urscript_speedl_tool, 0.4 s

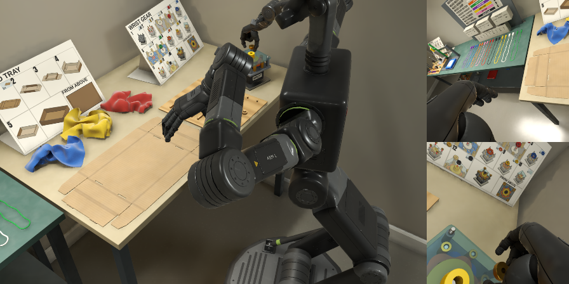R 136 932 1792, 1 100 0, -73 1 69, 26, tips 15 18 124, 15 76 125, 6 43 74, -10 40 66, -22 39 60. L -77 682 870, 0 100 -1, 100 0 7, 96, tips 15 12 123, 21 -106 124, 4 -106 125, -13 -107 122, -28 -104 102. Base. Camera 1069, -2 64 77, 100 3 0

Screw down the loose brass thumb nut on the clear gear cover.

speedl(in_tool([-0.032, 0.003, 0.001, -0.01, -0.01, -0.89]), a=5) # right
rq_move(185) # right
set_thumb([0.000, 0.000, 0.000]) # right
set_index([0.000, 0.000, 0.000]) # right
set_middle([0.000, 0.000, 0.000]) # right
set_ring([0.000, 0.000, 0.000]) # right
set_little([0.000, 0.000, 0.000]) # right
speedl(in_tool([0.000, 0.001, 0.000, 0.00, 0.00, 0.00]), a=5) # left
rq_move(0) # left
set_thumb([0.000, 0.000, 0.000]) # left
set_index([0.000, 0.000, 0.000]) # left
set_middle([0.000, 0.000, 0.000]) # left
set_ring([0.000, 0.000, 0.000]) # left
set_little([0.000, 0.000, 0.000]) # left
set_base([0.000, 0.000, -0.002])
